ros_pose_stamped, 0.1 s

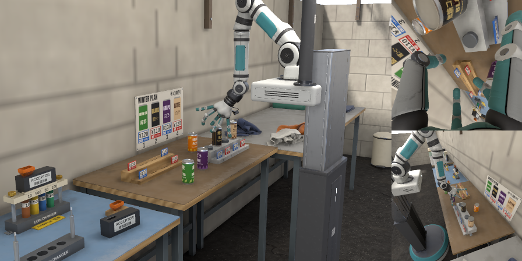R 505 -18 192, 59 17 -79, -29 96 -1, 77, tips 0 -47 147, 112 -36 130, 27 38 147, -27 38 146, -106 -34 135. Base. Camera -679 1888 656, 54 -81 -21, -83 -56 0
pose: {position: {x: 0.5050, y: -0.0176, z: 0.1919}, orientation: {x: -0.139, y: 0.935, z: 0.044, w: 0.323}}
gripper: {position: 0.0771}
thumb: {thumb_x: 0.0000, thumb_y: -0.0466, thumb_z: 0.1470}
index: {index_x: 0.1124, index_y: -0.0364, index_z: 0.1297}
middle: {middle_x: 0.0273, middle_y: 0.0375, middle_z: 0.1469}
ring: {ring_x: -0.0275, ring_y: 0.0377, ring_z: 0.1465}
little: {little_x: -0.1060, little_y: -0.0343, little_z: 0.1353}
base: {forward: 0.0000, left: 0.0000, turn_left: 0.000}

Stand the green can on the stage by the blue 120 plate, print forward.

pose: {position: {x: 0.4924, y: 0.0453, z: 0.1891}, orientation: {x: -0.158, y: 0.931, z: 0.053, w: 0.325}}
gripper: {position: 0.0773}
thumb: {thumb_x: 0.0000, thumb_y: -0.0467, thumb_z: 0.1470}
index: {index_x: 0.1133, index_y: -0.0366, index_z: 0.1291}
middle: {middle_x: 0.0272, middle_y: 0.0376, middle_z: 0.1468}
ring: {ring_x: -0.0270, ring_y: 0.0376, ring_z: 0.1464}
little: {little_x: -0.1101, little_y: -0.0356, little_z: 0.1313}
base: {forward: 0.0000, left: -0.0001, turn_left: 0.000}
